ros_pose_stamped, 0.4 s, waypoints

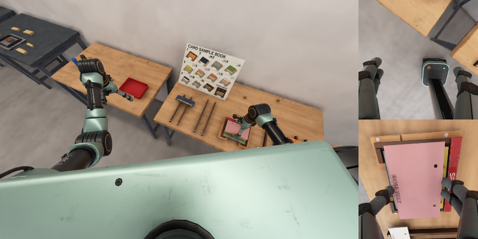R 357 -428 921, 0 0 -100, 85 -53 0, 84, tips 0 -53 145, 12 49 146, -12 49 146. L 566 305 1072, 0 0 -100, 0 -100 0, 126, tips 0 75 145, 12 -74 147, -12 -74 147. Base. Camera 115 -8 1660, 44 -5 -90, -12 -99 0
right_pose: {position: {x: 0.3573, y: -0.4276, z: 0.9214}, orientation: {x: 0.875, y: 0.484, z: -0.002, w: 0.001}}
right_gripper: {position: 0.0842}
right_thumb: {thumb_x: 0.0000, thumb_y: -0.0525, thumb_z: 0.1452}
right_index: {index_x: 0.0115, index_y: 0.0486, index_z: 0.1463}
right_middle: {middle_x: -0.0115, middle_y: 0.0490, middle_z: 0.1462}
left_pose: {position: {x: 0.5658, y: 0.3055, z: 1.0718}, orientation: {x: -1.000, y: 0.000, z: 0.001, w: 0.000}}
left_gripper: {position: 0.1261}
left_thumb: {thumb_x: 0.0000, thumb_y: 0.0751, thumb_z: 0.1455}
left_index: {index_x: 0.0115, index_y: -0.0741, index_z: 0.1465}
left_middle: {middle_x: -0.0115, middle_y: -0.0741, middle_z: 0.1465}
base: {forward: 0.0000, left: 0.0000, turn_left: 0.000}

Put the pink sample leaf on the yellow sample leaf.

right_pose: {position: {x: 0.3686, y: -0.4403, z: 0.9153}, orientation: {x: 0.875, y: 0.484, z: -0.002, w: 0.001}}
right_gripper: {position: 0.0692}
right_thumb: {thumb_x: 0.0000, thumb_y: -0.0430, thumb_z: 0.1453}
right_index: {index_x: 0.0115, index_y: 0.0396, index_z: 0.1463}
right_middle: {middle_x: -0.0115, middle_y: 0.0420, middle_z: 0.1462}
left_pose: {position: {x: 0.5663, y: 0.3054, z: 1.0716}, orientation: {x: -1.000, y: 0.000, z: 0.001, w: 0.000}}
base: {forward: -0.0001, left: 0.0000, turn_left: 0.000}
